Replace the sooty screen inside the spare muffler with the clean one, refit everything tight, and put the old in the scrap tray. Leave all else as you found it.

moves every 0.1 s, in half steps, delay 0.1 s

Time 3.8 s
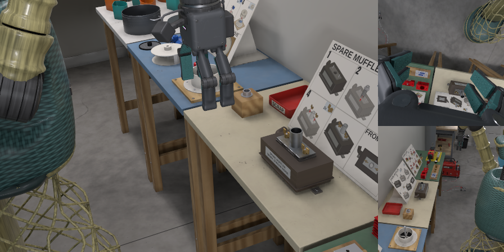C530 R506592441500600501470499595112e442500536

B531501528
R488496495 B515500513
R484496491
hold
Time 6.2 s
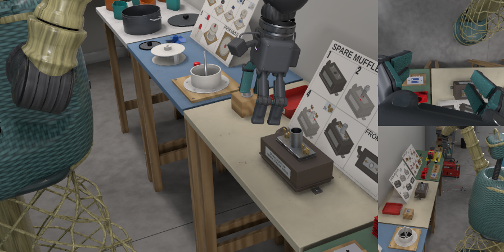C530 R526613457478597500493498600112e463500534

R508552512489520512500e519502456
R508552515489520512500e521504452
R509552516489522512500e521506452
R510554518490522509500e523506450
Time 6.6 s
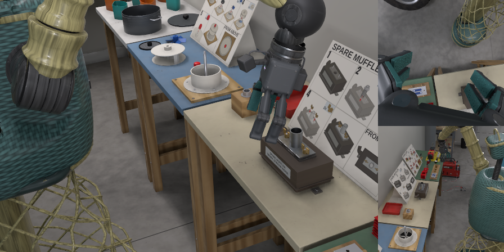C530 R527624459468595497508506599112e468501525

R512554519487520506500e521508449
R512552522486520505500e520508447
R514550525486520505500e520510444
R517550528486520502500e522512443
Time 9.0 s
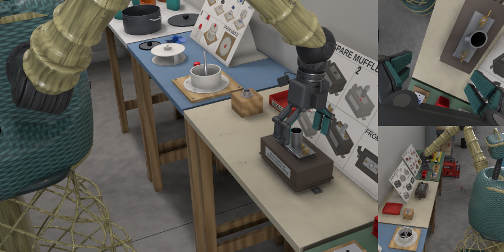C530 R558660506489599493588513546112e487523464

R517492528506514489500e500514473
R516492524505512490500e500514476
R514490522503510492500e500512479
R510492518505508493500e501510483
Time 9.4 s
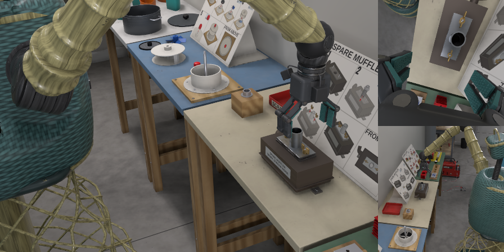C530 R562658512496600497593504537112e487526458

R508492515504508496500e499506487
R507494510502506496500e499506490
R504496507e499504493
R501498504501502499500e499502496
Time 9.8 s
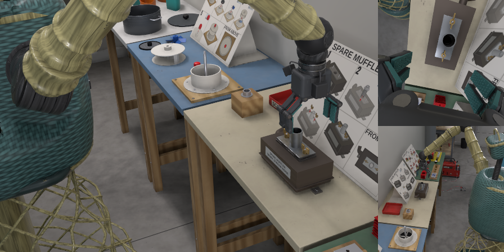C530 R564657515500600499595500532112e487528456

hold
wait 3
R500498503
hold
hold
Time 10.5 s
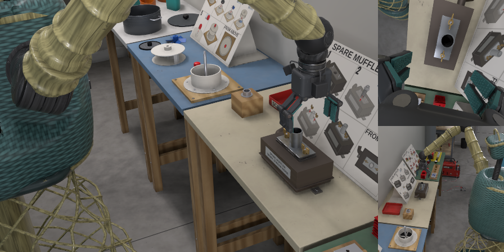C530 R564657515500600500595500532112e487528455

hold
R497518508500496500460
R495538515500492500460
R496552517500492500460e529518514
R497554511500494500460e529520512
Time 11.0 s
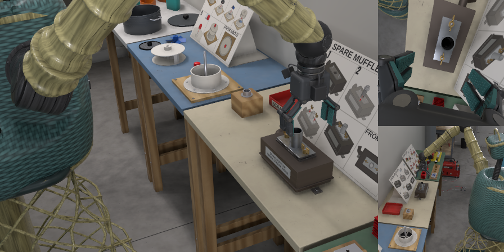C530 R564660517500600500594500534096e489529457

R498548504500496500460e525520510
R499540501500498500460e519516510
R499530501e514512506
R499520501e510506505
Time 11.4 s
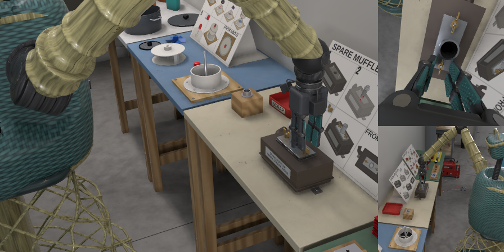C530 R563671518499600500593501537017e495533460

R499510501e504502502
hold
hold
R500498500500500500484
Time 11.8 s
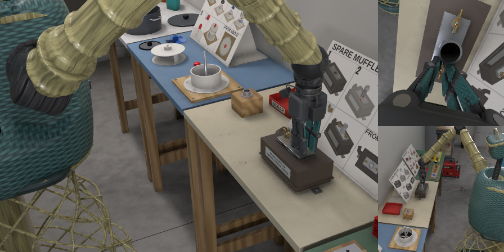C530 R563674518500600500593500537016e497535460

hold
hold
hold
hold
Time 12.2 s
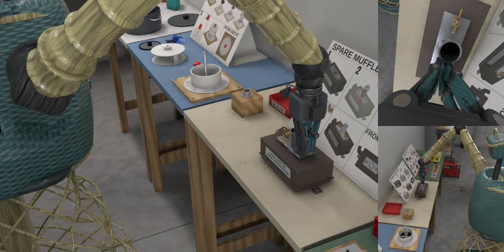C530 R564674518499600500593501537003e497535460

hold
R499500501500454500500e500520470
R499500501499406499500e502542442
R497500500500386500500
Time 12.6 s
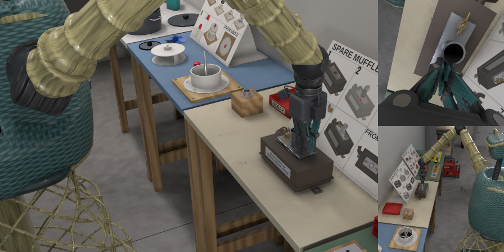C530 R563674518500600500582501557003e497536458

R499500501500384500500e504552438
R497500503500382497500
R497500503501386499500e503548452
R496500501500388500500e501546456
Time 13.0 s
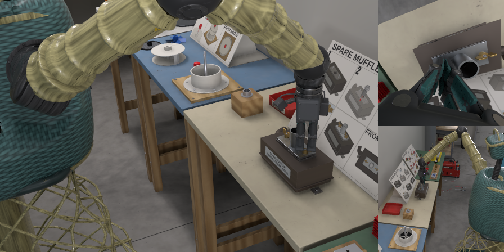C530 R564674518500600500512500599003e497547445

R496500501500388500500
R496500501500388500500e502544463
R496500501500390500500
R496500501500392500500e500538470
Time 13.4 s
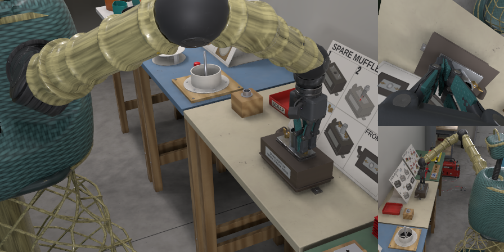C530 R564674518500600500436500576003e498556438

R497500500500392500500
R497500500500392500500e501532477
R497500500500394500500
R497500500500394500500e500528482
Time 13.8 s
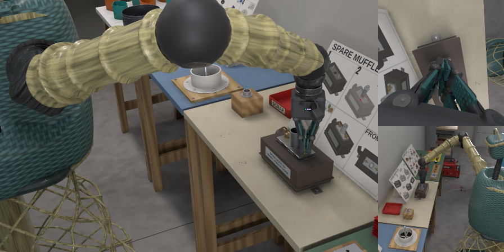C530 R564674518499600500400499509003e498562433

R497500500500392500500
R497500500500392500500e499526484
R497500500500394500500
R497500500500394500500e501524486
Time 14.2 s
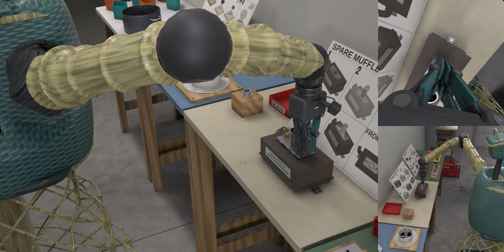C530 R564674518500600500424500435003e498568429

R497500500500394500500
R497500500500394500500e501522489
R499500501500396500500
R499500501500396500500
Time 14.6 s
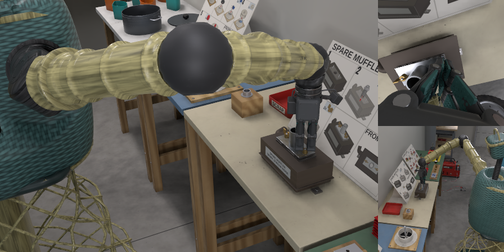C530 R563674518500600500491500400003e498572427

R499500501500418500500e500514494
R499500501500458500500
hold
hold
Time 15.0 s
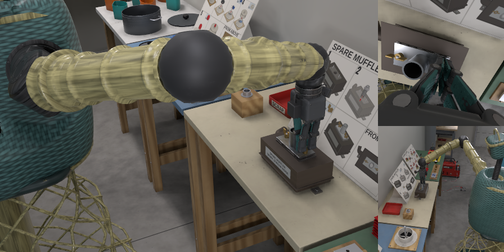C530 R563674518500600500538500407003e498575426

R499500501500502500511
hold
hold
hold
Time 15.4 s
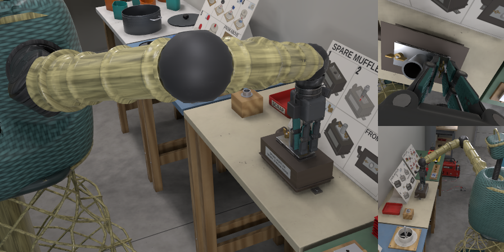C530 R563674518500600500537500407017e498575426

R500496500500506500500
R500482500500542500500
R500468497500582500500e490482498
R502474496500602500500e490482498
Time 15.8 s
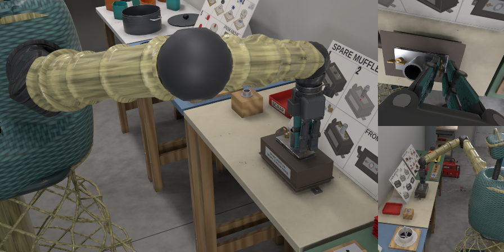C530 R564671518500600500517500401017e498573426

R502490493500606500500e496484504
R503502495500604500500e497484505
R501502499500604500500
R499500501500604500500e498450528
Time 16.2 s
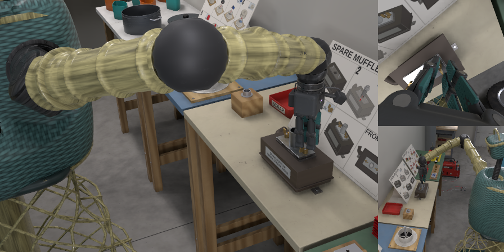C530 R564670516500600500443500418017e496570426

R499496501500604500500
R499496501500606500500
R499500501500606500500e499466523
R500500500500604500500
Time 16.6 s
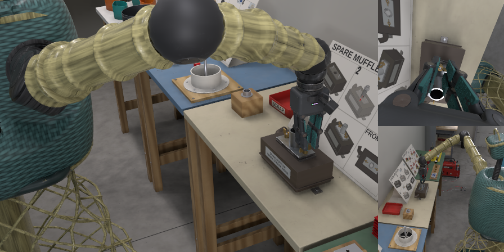C530 R564669516500600501402500483017e496560431

R499498501500604500500e499466525
R494496505499604501500
R491498508500606500500e499460535
R494504508500608500500e501460537
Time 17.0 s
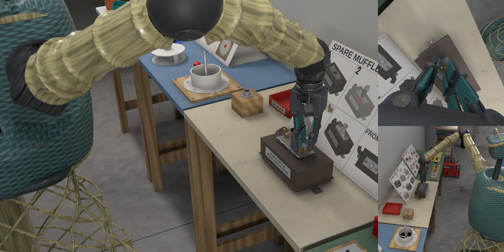C530 R564669517500600500418500557017e495552437

R497512505500600500500e503464540
R497518503500564500500
R499520501500516500483
R500512500500458500500
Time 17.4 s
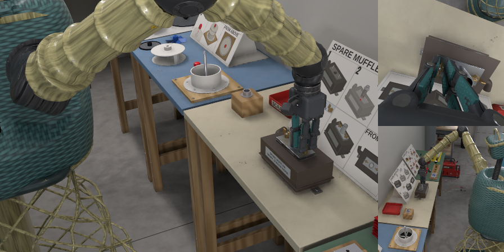C530 R563673518500600500462500593017e496545445

R501504499500414500500e503540465
R500500500500394500500
R500502500500390500500e502546460
R500502500500390500500
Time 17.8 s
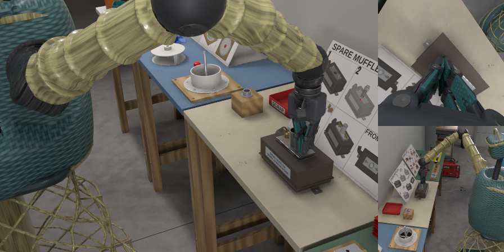C530 R563673517500600500416500554003e497552440

R501502501500392500500e503540470
R501502501500392500500
R500502503500394500500e503536479
R500502503500394500500
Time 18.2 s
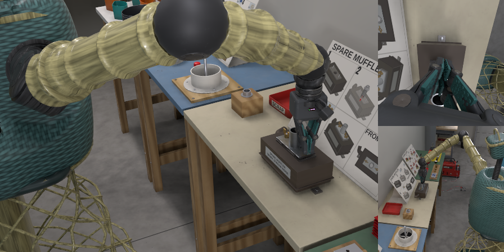C530 R564673517500600500403500477003e497559434

R500502503500394500500e504542478
R500502503500394500500e504542478
R498502504500394500500e502534482
R498502504500394500500
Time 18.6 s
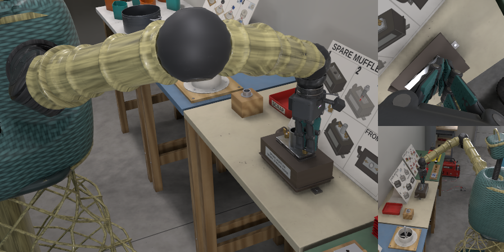C530 R564673518500600500446500416003e498567430

R498502504500394500500e503522492
R497502503500394500500
R497502503500404500511e502522490
R497502503500440500500
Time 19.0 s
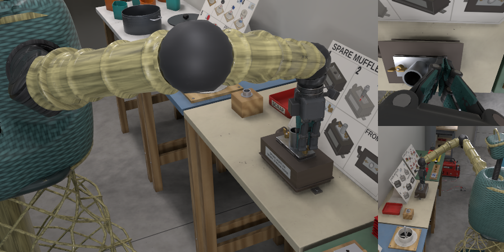C530 R564673518500600500521500402003e498571428

hold
hold
hold
hold
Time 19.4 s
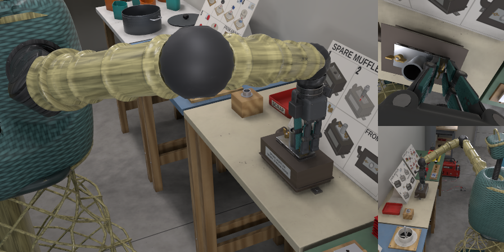C530 R564674518500600500537500407017e499573427

R500496500500508500500
R499482499500546500500
R500468497500586500500e489478499
R499472496500604500500e489480499
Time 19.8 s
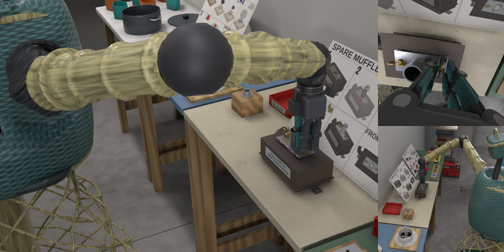C530 R564671518500600500515500401017e498572427

R498490491500606500500e492484500
R497502494500604500500e495458518
R499502499500604500500e497440532
R500496503499604499500
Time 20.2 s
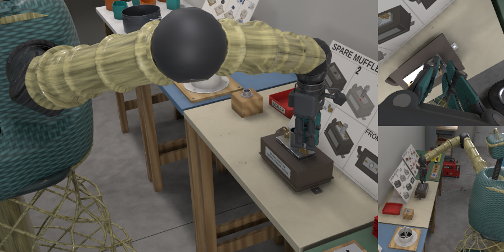C530 R564670516500600501441500419017e496566428

R499496501499604501500e497462524
R499498501500604500500e497470521
R501500499500606500500
R500500500500608500500e498464528
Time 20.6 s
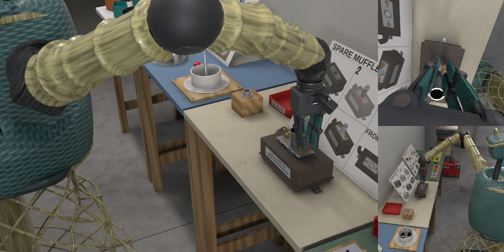C530 R564669516500600500401500484017e495557434

R497496505500610500500
R493498507500610500500e498456537
R493502507500610500500e499456541
R495506507500610500500e500456548
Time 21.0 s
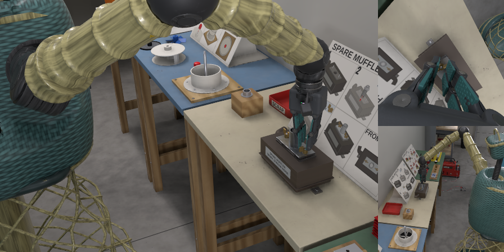C530 R563670517500600500421500561017e495548441

R497510505500592500500e503462546
R497518503500550500500
R497520500500498500483
R500514497500444500500
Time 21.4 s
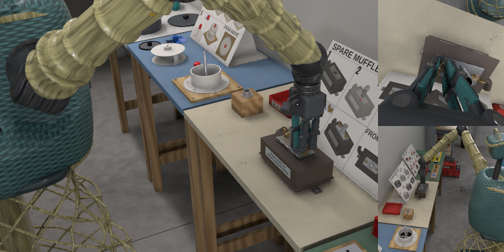C530 R563673518500600500462500592017e496541449

R501502499500406500500e503546455
R500500500500390500500
R501500501500388500500e503550455
R501500501500388500500
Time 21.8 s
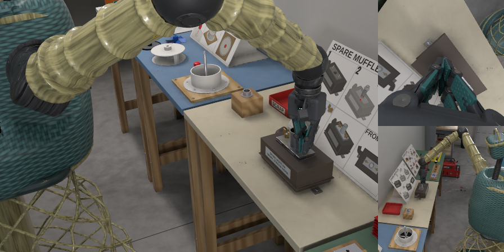C530 R563673517500600500413500549003e497549443

R501500501500388500500e505546466
R500500503500390500500
R500500503500392500500e504536478
R501500504500392500500
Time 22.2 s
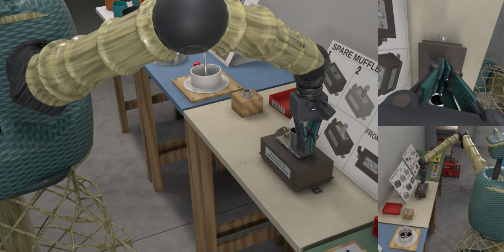C530 R564673517500600500404500471003e497557435

R500500506500392500500e504534480
R498500504500394500500e503542476
R497500505500394500500e503544476
R497500505500392500500
